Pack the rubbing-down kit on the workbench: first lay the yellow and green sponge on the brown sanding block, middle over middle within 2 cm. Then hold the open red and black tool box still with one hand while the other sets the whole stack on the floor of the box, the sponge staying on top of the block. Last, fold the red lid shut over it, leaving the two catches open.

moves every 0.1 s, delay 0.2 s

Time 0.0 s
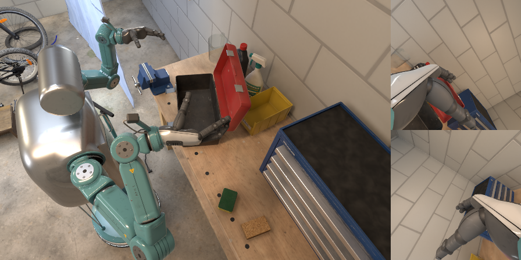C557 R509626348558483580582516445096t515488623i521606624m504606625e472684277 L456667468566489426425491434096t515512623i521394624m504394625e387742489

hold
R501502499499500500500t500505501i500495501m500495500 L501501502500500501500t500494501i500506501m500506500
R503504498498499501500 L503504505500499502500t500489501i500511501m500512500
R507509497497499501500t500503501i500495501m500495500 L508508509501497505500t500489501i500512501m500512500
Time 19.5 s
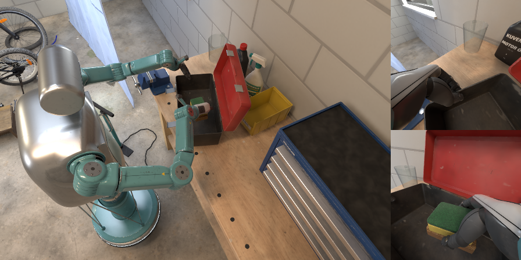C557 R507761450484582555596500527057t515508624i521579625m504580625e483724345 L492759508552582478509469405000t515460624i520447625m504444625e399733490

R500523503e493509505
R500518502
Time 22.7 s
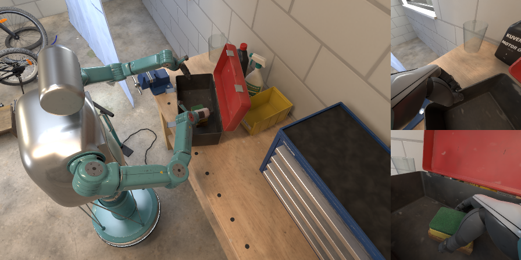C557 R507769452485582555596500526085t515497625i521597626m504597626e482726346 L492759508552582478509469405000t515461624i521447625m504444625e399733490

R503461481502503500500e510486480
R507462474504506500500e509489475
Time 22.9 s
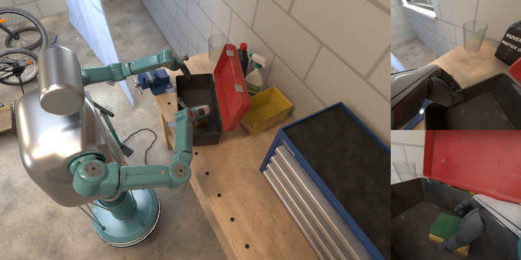C557 R507761450485582555597500526085t515497625i521597626m504597626e484722343 L492759508552582478509469405000t515461624i521447625m504444625e399733490

R511464469506510500500e507492471
R515466465507513500500e505494469
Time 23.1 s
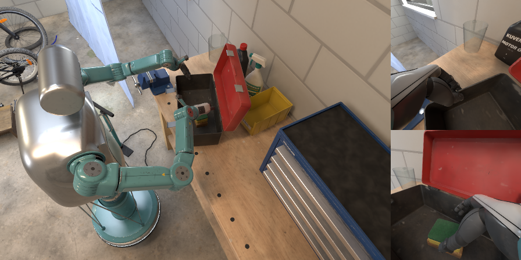C557 R508750444488580559598499522085t515497625i521597626m504596626e486720338 L492759508552582478509469405000t515461624i521447625m504444625e399733490

R519468463508514500500e502497469
R521469462509516500500e501496469
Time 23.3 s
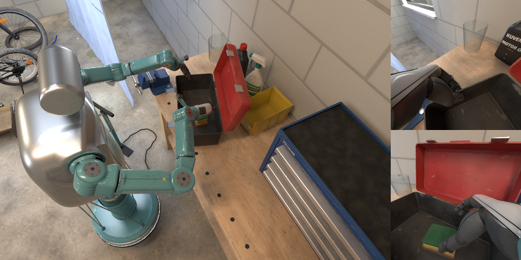C557 R510745439492578562599498515085t515497625i521597626m504597626e488719331 L492759508552582478509469405000t515461624i521447625m504444625e399733490

R521469462510517500500e500495470
R520469462510516500500
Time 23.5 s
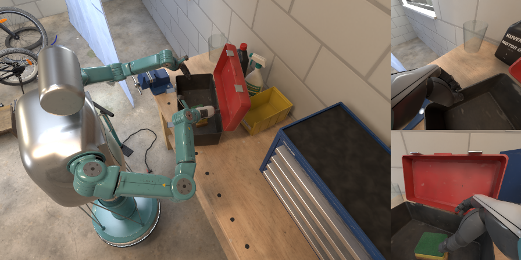C557 R516736429501573569600497501085t515497625i521597626m504597626e488718325 L492759508552582478509469405000t515461624i521447625m504444625e399733490

R521469462510516500500
R519472465509515499500
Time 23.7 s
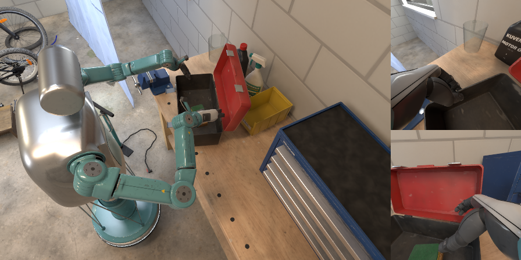C557 R520731423508569572600497491085t515497625i521597626m504597626e487717319 L492759508552582478509469405000t515461624i521447625m504444625e399733490

R516476470507513499500
R512481478505510500500e500492488
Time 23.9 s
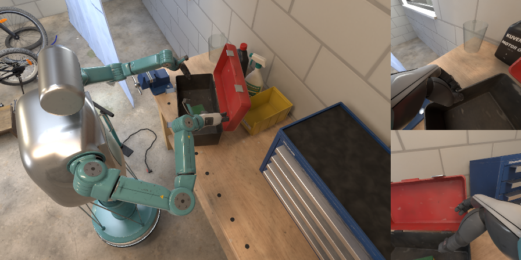C557 R525723414519562576597498477085t515497625i521597626m504596626e487716314 L492759508552582478509469405000t515460624i521447625m504444625e399733490

R509487485504507500500
R505493492
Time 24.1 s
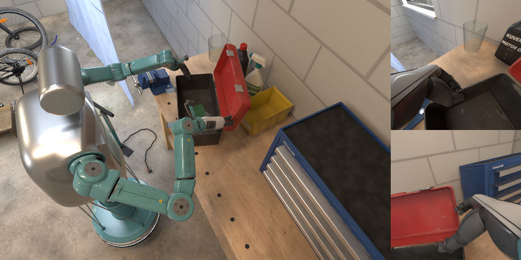C557 R528719409524560577596499471085t515497625i521597626m504597626e487715311 L492759508552582478509469405000t515461624i521447625m504444625e399733490

R502498497501501500500
hold
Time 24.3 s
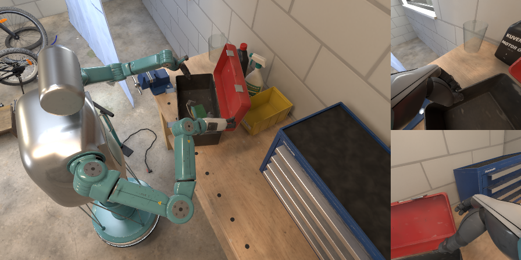C557 R529717407527557577594500467085t515497625i521597626m504596626e487714310 L492759508552582478509469405000t515461624i521447625m504444625e399733490

hold
R505501501 Lt503486495i499506498m500506498
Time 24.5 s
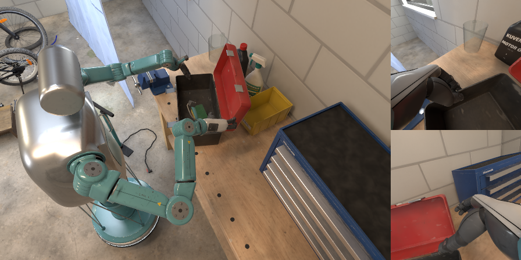C557 R530716406527557577594500467085t515497625i521597626m504596626e487714310 L492759508552582478509469405000t515460624i521447625m504444625e399733490

R511501503 Lt501495498i500502499m500502499
R521501505 L500499500t500501500i500499500m500499500
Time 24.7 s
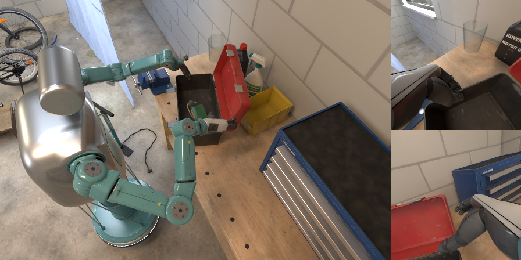C557 R530716406527557577594500467085t515497625i521597626m504596626e487714310 L492759508552582478509469405000t515460624i521447625m504444625e399733490

R529502507 L499497500t500501500i500499500m500499500
R533503508 L498493501t500502500i500498500m500498500
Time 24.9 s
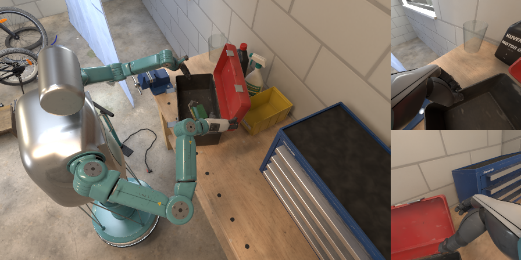C557 R534717408527557577594500467085t515497625i521597626m504596626e487714311 L492758508552582478509469405002t515462624i522446625m504443626e399733490

R533503509 L496487501t500502500i500498500m500498500
R528506512e504497517 L493481502t500506500i500494500m500495500
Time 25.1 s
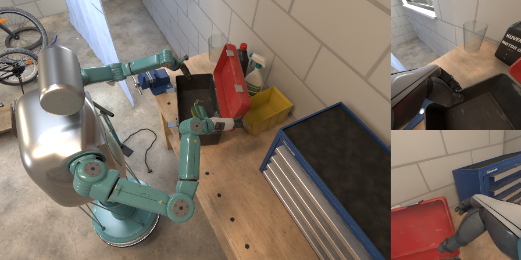C557 R540717409527557577594500467085t515497625i521597626m504596626e488714314 L492758508552582478509469405004t515462625i522445625m504442626e399733490

R520510517 L490476505t500511500i500489500m500490500
R512513521 L486472511500502501500t500515500i500484500m500485500
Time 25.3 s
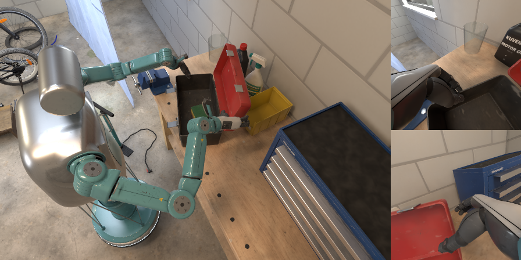C557 R547718411527557577594500467085t515497625i521597626m504597626e488713317 L491754508553582478509469405006t515464625i522444625m504441626e399732491

R505514521 L484470518500504501500t500518500i500482501m500483500
R496509516499500499500 L482471526499505500500t500518500i500481501m500482500
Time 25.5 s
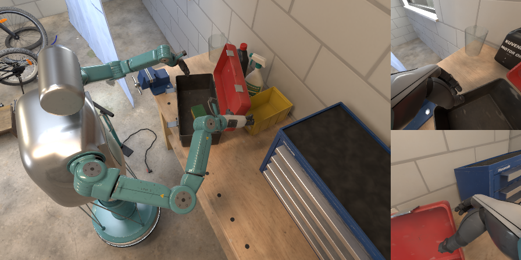C557 R550721415527557577594500467085t515497625i521597626m504597626e489714322 L489749509552582478509469405018t515470625i522437625m504436626e398730494

R488502510499499498500 L480473532499506500500t500519500i500481500m500481500
R480494503499498497500 L478475537500507500500t500519500i500481500m500481500
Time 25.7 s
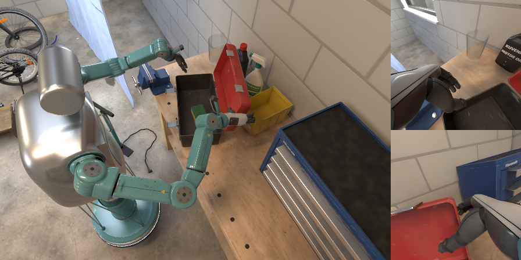C557 R551723419527557577594500467085t515497625i521597626m504596626e489715325 L485743514551583476506469405040t515480625i522426626m504425626e395727497

R475489499499498497500 L479477538500507500500
R471488497499497497500i500496501e500497489 L481482534500506500500t500508499m500494499
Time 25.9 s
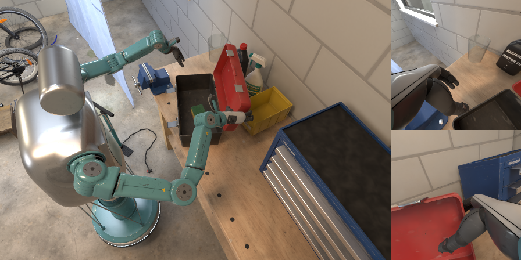C557 R548723420528558577595498468086t515497625i521599625m504596626e488716325 L481737521550582474501469405063t515491625i522414626m504413626e392723500

R470489496499496496500e500497487 L485485528500504500500i499498499
R469492495498495495500i500495501e499499487 L490490519500503500500
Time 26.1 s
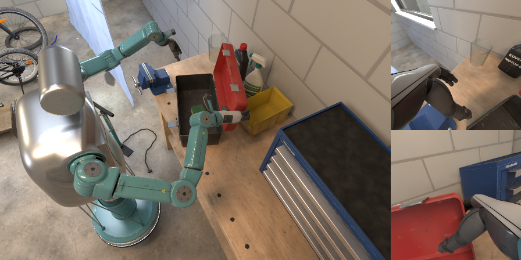C557 R541720420528557577595495470086t515497625i521599625m504596626e488715322 L476731530549582471495469405082t515501625i522404626m504404626e389720503

R469495496498494494500i500496500e498501487 L494494512500502500500t500501500
R472498496497493493500 L497497506
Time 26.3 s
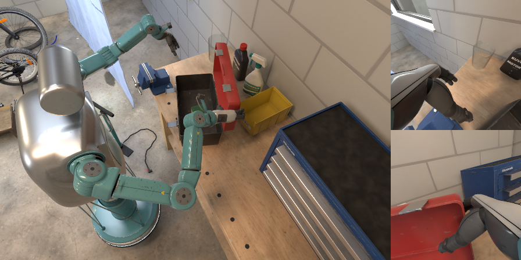C557 R536718419527557577596492472085t515497625i521598625m504596626e488715320 L473730534548582470494469405083t515502624i521404626m504404625e388718504

R476501496497491492500
R482504497497489490500
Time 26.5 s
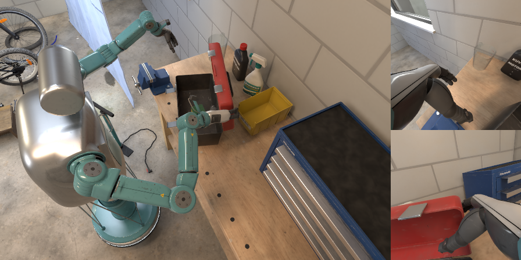C557 R530717418527557578596487476084t515497625i521595626m504596626e488716317 L472729536547582469492469405083t515503624i521404625m504404625e388717505

R485507497496488488500i500501500
R484508498496487487500i500502500
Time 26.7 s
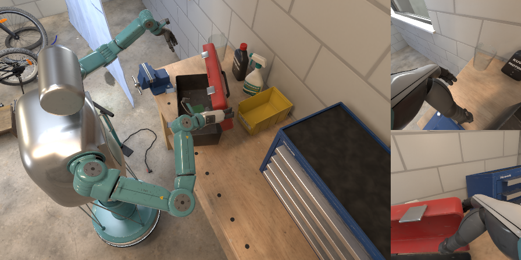C557 R524718417524557578597478486083t515497625i521594625m504597626e487716313 L472728536547582469492469405084t515503624i521404625m504404625e388717505

R482509500497487487500
R482509500497487488500
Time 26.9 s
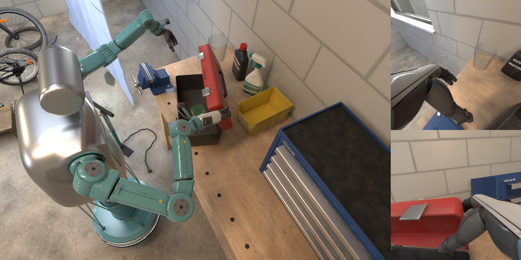C557 R522719417523557578595471493084t515497625i521594625m504597626e485717309 L472728536547582469493469405084t515503624i521404625m504404625e388717505

R481509500497487488500
R482509500497487487500
